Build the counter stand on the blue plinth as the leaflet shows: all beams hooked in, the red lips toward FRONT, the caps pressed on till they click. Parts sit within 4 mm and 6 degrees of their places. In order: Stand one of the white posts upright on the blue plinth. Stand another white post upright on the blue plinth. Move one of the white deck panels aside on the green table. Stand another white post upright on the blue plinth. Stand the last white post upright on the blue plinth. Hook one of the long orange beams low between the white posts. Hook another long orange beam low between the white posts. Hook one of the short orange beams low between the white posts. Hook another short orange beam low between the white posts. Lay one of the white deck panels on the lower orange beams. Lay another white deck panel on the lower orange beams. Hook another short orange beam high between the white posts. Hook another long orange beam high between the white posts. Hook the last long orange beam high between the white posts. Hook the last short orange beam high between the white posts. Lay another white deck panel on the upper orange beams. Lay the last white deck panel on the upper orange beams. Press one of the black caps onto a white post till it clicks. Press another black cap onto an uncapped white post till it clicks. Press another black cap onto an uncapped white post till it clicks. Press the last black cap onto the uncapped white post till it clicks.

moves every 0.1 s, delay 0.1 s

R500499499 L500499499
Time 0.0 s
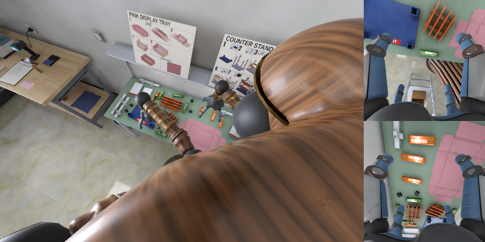C567 R558714366500600500415500447196t500390679i609500679m500609679r391500679e616647280 L448708340500600500585500553195t500610679i610500679m500390679r390500679e515634260 E469567

L500499499 B500502497
B501509490
R499499498 B502517480
B503526470
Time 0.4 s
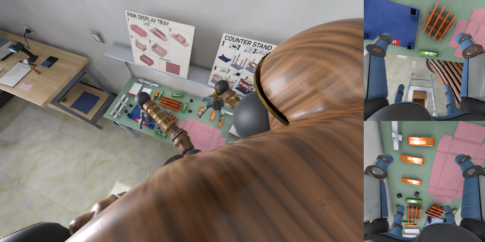C567 R557714366500600499415499447196t500390679i609500679m500609679r391500679e615647279 L448708340500600499585501553195t500610679i610500679m500390679r390500679e513633259 E469567

B504534461
R498498497 B505542453
B507548445
B508553437
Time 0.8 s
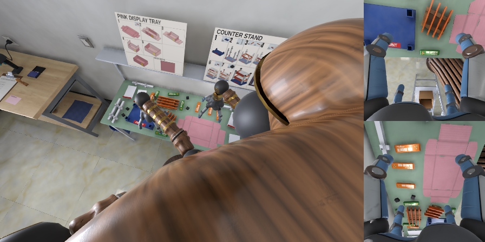C567 R557714366500600500415500447196t500390679i609500679m500609679r391500679e616647280 L448708340500600500585500553195t500610679i610500679m500390679r390500679e514634260 E469567

B509558431
B510562427
B511564424
B511566422
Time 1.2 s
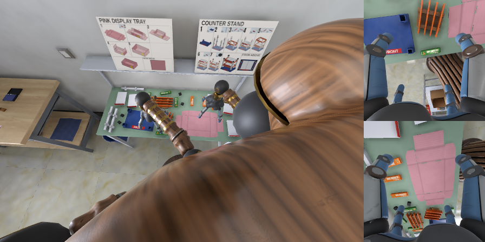C567 R558714367500600500415500447196t500390679i609500679m500609679r391500679e616647281 L448708340500600500585500553195t500610679i610500679m500390679r390500679e514633261 E469567

B511567421
B511567422
B511565423
B510563426
